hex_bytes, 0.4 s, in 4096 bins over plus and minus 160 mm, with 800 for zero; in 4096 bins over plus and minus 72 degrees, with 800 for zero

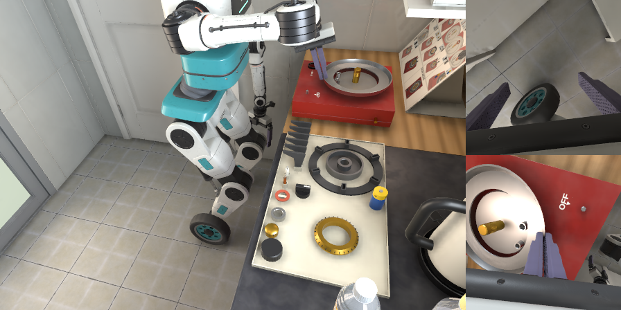R 265 620 1018, 31 95 -4, -94 31 13, 4. L 52 1224 1382, -4 100 -5, 70 -1 -72, 128. Base. Camera 1512, -5 69 72, 100 8 0

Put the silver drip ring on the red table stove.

80282C872800800800FFF800800800800800800000800800800
